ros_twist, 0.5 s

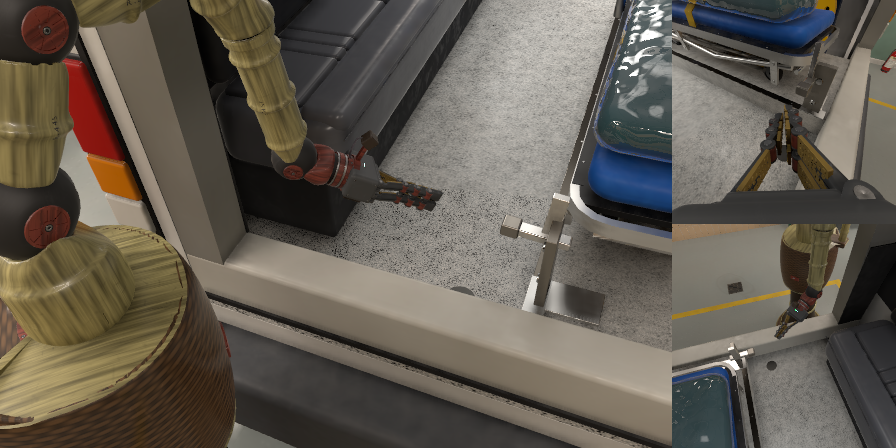R 646 143 309, 84 -25 -49, -24 -97 8, 1. Camera 250 -659 1135, 18 69 -70, 94 -34 -10

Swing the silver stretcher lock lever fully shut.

twist: {linear: {x: 0.097, y: -0.081, z: -0.127}, angular: {x: 0.16, y: 0.00, z: -0.52}}
gripper: {position: 0.000}
